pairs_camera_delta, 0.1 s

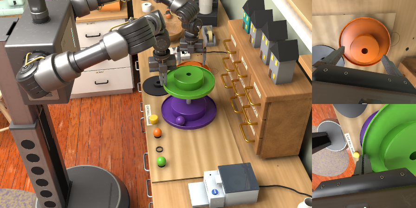R 32 -93 1616, 7 76 64, 99 -11 3, 3. L 176 -209 1899, 5 76 64, 98 7 -16, 110. Base. Camera 2020, -5 -76 -65

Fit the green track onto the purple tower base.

R: position x=+0 y=+1 z=+1 rotation rx=+0.0 ry=+0.2 rz=-0.3 grip=-3 | L: position x=+0 y=+0 z=+0 | base forward=+0 left=+0 turn_left=+0.0
